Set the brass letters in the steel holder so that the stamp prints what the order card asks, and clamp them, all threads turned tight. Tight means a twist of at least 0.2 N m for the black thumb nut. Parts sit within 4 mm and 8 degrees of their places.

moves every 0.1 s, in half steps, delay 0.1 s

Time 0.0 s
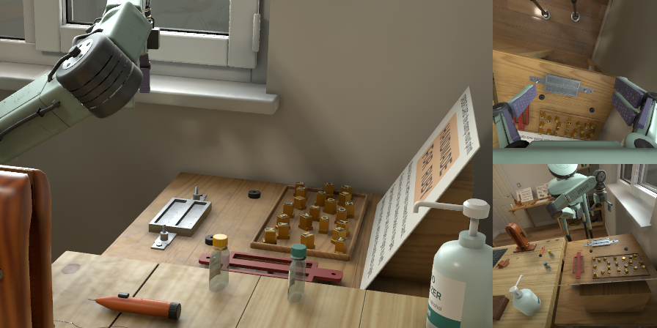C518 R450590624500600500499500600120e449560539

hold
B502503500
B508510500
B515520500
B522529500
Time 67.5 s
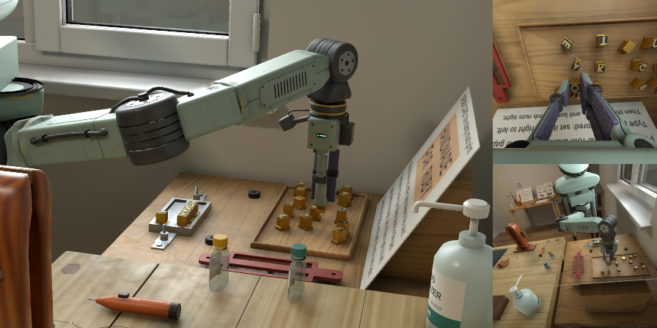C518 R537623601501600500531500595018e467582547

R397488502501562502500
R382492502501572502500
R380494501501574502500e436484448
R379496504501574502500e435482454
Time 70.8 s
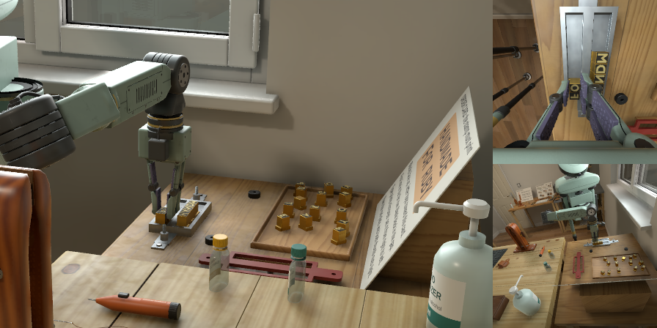C518 R467633601501600500598500478021e429578519

hold
R500498500
R500492500
R500486500
R500480500
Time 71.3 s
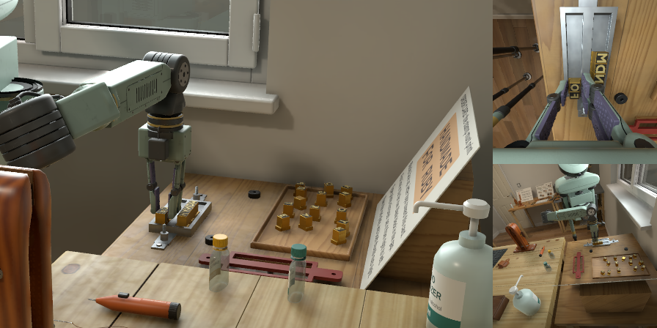C518 R467632601501600500598500478024e429578519

R504476500
R526476500500508500500
R553478502500516500500
R587484502500528500500
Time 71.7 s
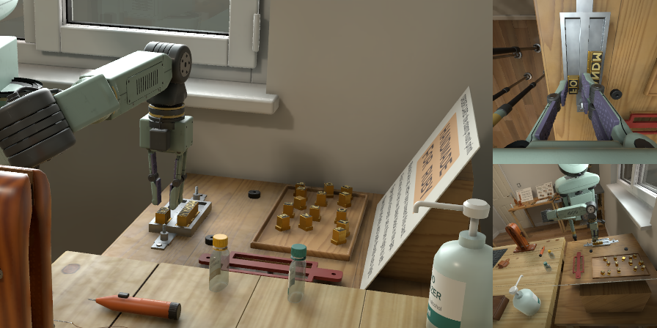C518 R469628601501600500597499476024e430576520

R612488504500536500500
R624492504500538500500
R630494502500540500500e572504542
R630496502499540498500e576522541
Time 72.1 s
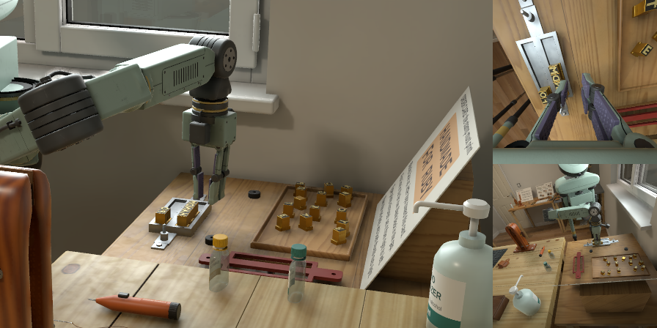C518 R489625602500600500589501455024e440571527

R625500503499540498500e572520546
R626502505499540498500
R621504503499538498500
R602510504500532496500
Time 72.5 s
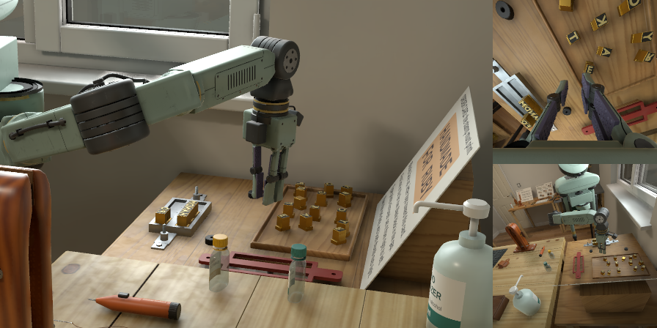C518 R516624603499600500573501432024e455574537

R575516502500524496500
R540518500
R514516500
hold
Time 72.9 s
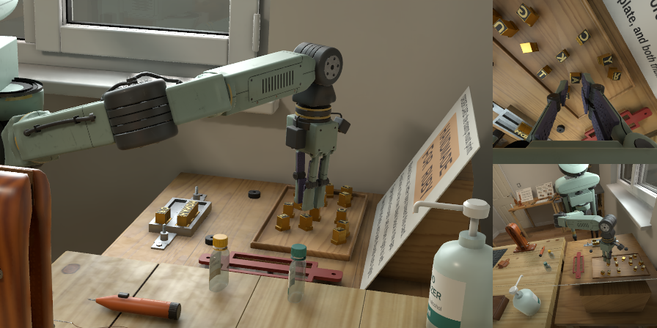C518 R532627603499600500560500420024e463576545

hold
R498500501
hold
R500502500
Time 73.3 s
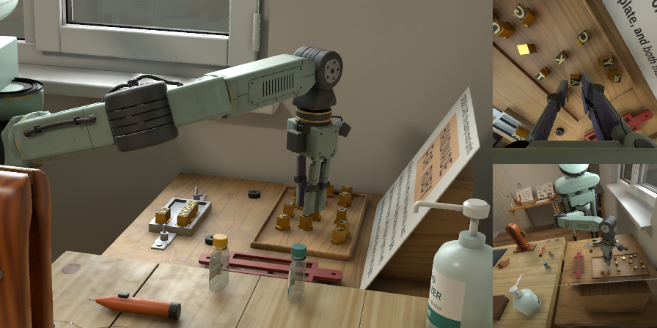C518 R532628603500600500560500420024e463576545

R500510500
R500518500
R500524500
R500524500
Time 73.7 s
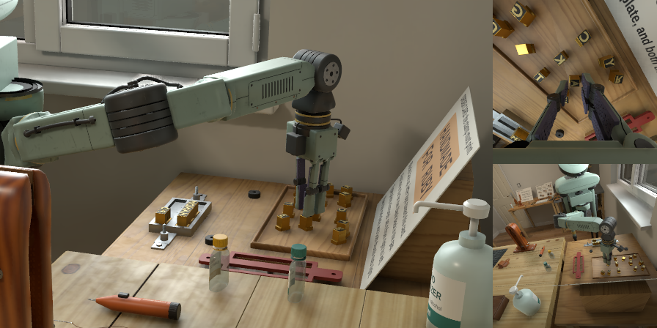C518 R532630603501600500560500420024e463577545

R500520500
R500510500
R500504500
R500502500500500500491
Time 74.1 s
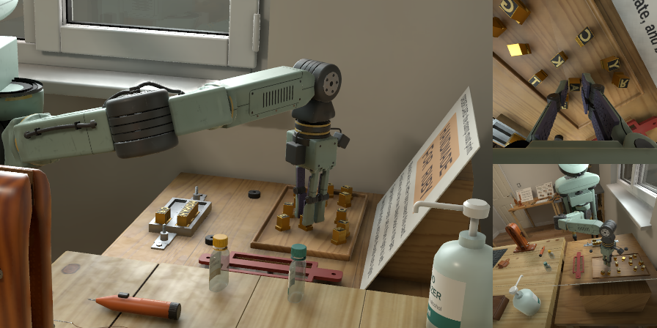C518 R532634603500600500560500420024e464579544

hold
hold
hold
R500496500
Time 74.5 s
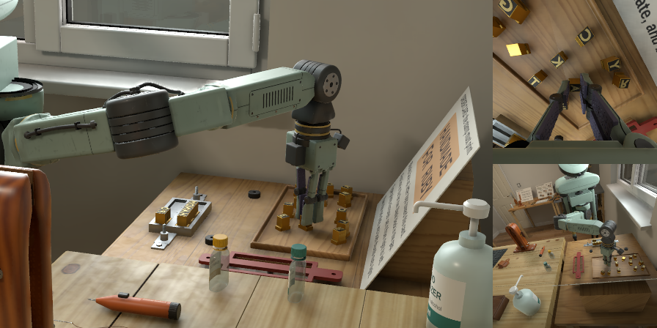C518 R532634603500600500560500420018e464579544

R500484500
R500468500500500500496
R498454501
R494448502500498500500
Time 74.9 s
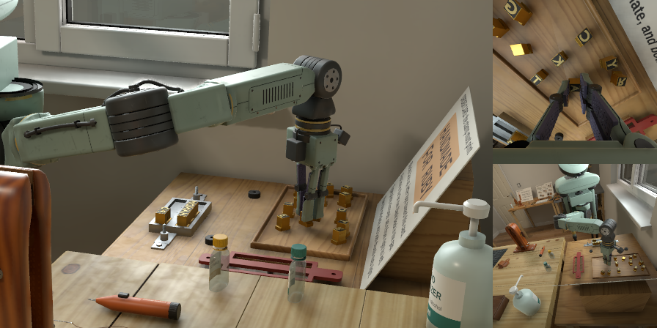C518 R532631603500600500560500420018e464578544

R475456506500490500500
R448470512500480500500
R415482519501468502500
R390488525501458502500
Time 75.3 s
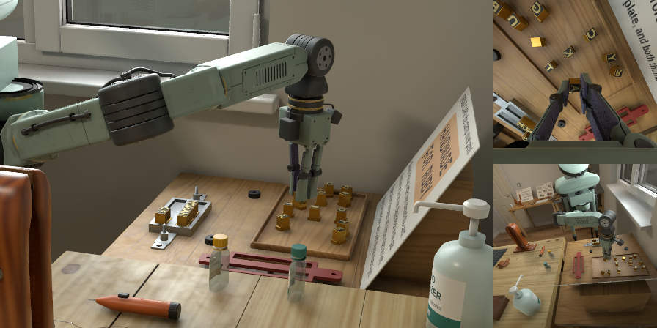C518 R527622605501600500566500425018e461573543

R376494529499452503500
R370498531499450503500
R375500530499450503500
R376504529501452502500
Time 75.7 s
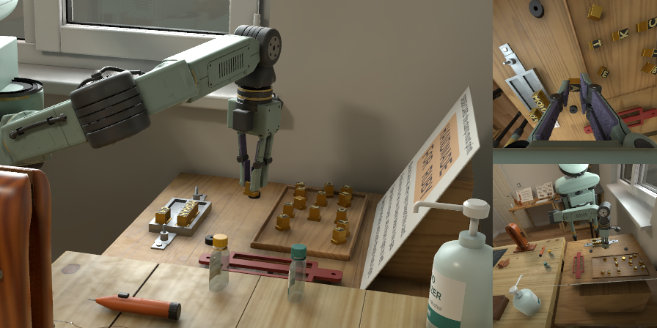C518 R503621610501600500586499449018e453572536

R399510524501460502500
R428516517499472503500
R460518511499484503500
R486516504
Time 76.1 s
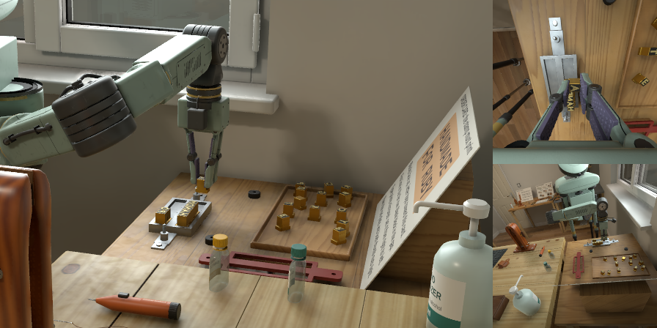C518 R482623615501600500597499476018e449574532

hold
R500504500501500502500
hold
R500500500
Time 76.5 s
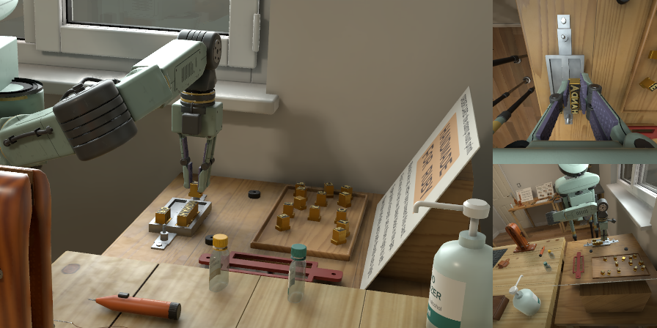C518 R480625616500600500598500478018e449575531

R500500500
R500510500
R500520500
R500528500
R501526502
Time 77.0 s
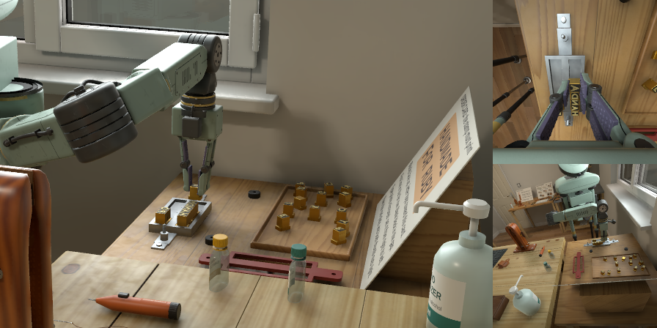C518 R480627616500600500598500478018e449576531

R500522500
R500518500
R501512497
R500508496
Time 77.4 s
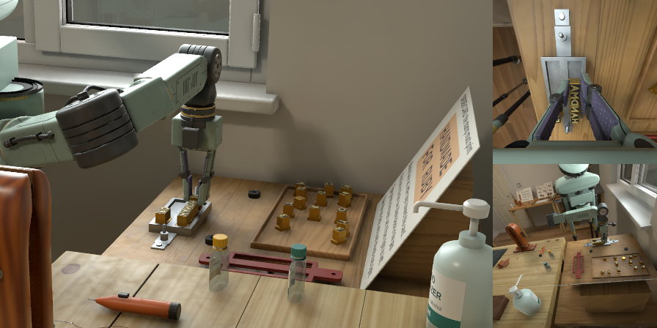C518 R480632616500600500598500478018e450578531

hold
hold
hold
R500500500500500500510
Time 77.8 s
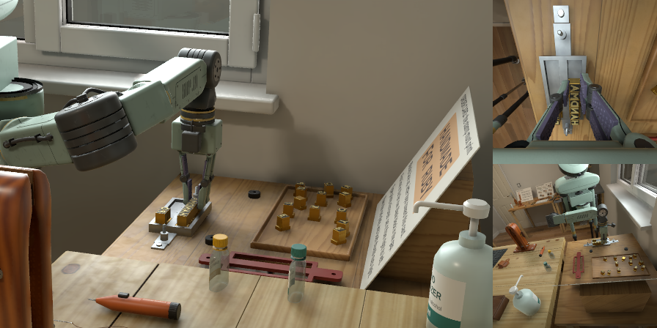C518 R480633615500600500598500478018e449578530

R500500500500500500506
hold
hold
R500496500
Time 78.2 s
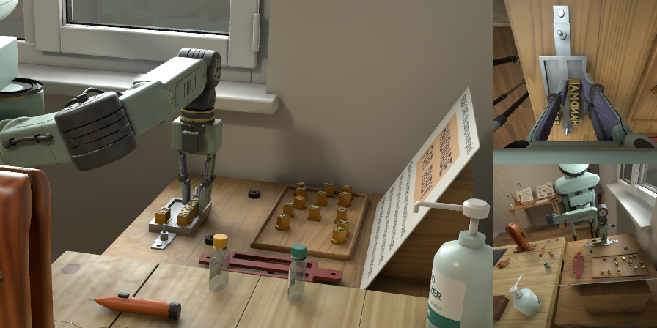C518 R480633615500600500598500478024e449578530

R500490500
R500482500
R500476500
R510476505499490498500
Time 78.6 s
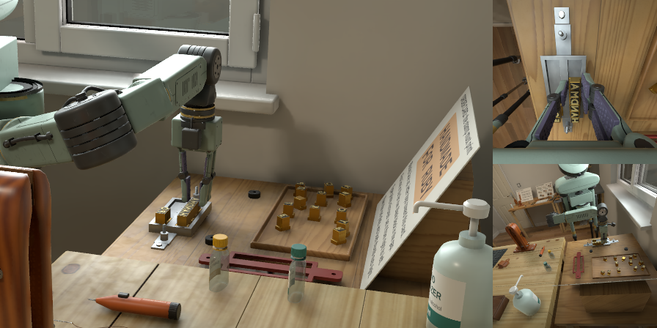C518 R480631615500600500598500478024e449578530

R531478516500472500500
R562482529500450500500
R586488542500430500500
R601492550500416500500
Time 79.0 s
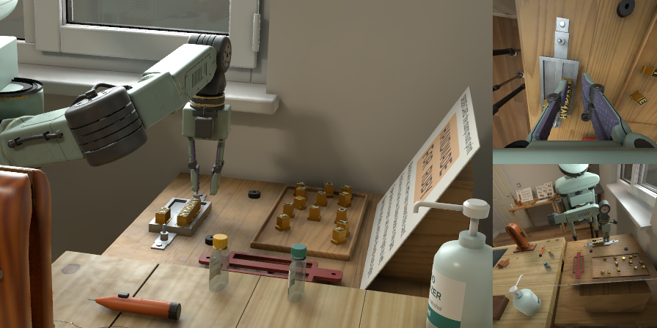C518 R486626618500600500600500497024e454578535

R608494554500410500500
R608496554499412498500e558498577
R611496555501410497500e552492581
R610496553501410497500e549500585
